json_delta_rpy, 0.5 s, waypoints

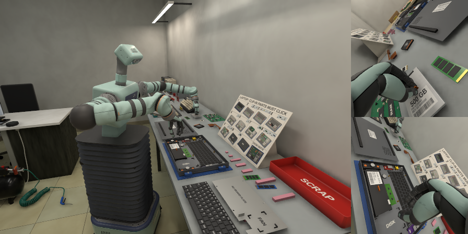R 450 -247 163, 0 0 -100, 57 82 0, 20, tips 13 23 104, 17 56 105, 3 55 105. L 484 497 29, 1 -2 -100, -44 90 -2, 0, tips 13 -35 104, 17 -44 104, 4 -44 105. Base. Camera 616 -1070 534, -19 93 -32, 98 19 -3

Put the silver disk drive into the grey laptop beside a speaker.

{"right": {"position": {"x": -0.5, "y": -0.6, "z": 0.0}, "thumb": {"thumb_x": 0.1, "thumb_y": -0.1, "thumb_z": 0.0}, "index": {"index_x": 0.0, "index_y": 0.1, "index_z": 0.0}, "middle": {"middle_x": 0.0, "middle_y": -0.1, "middle_z": 0.0}}, "left": {"position": {"x": 30.6, "y": -168.8, "z": 39.2}, "rotation": {"roll": -0.5, "pitch": -0.6, "yaw": 27.4}, "thumb": {"thumb_x": 3.8, "thumb_y": -25.0, "thumb_z": -13.4}, "index": {"index_x": -1.3, "index_y": 16.5, "index_z": -8.7}, "middle": {"middle_x": 0.0, "middle_y": 8.2, "middle_z": -5.0}}}
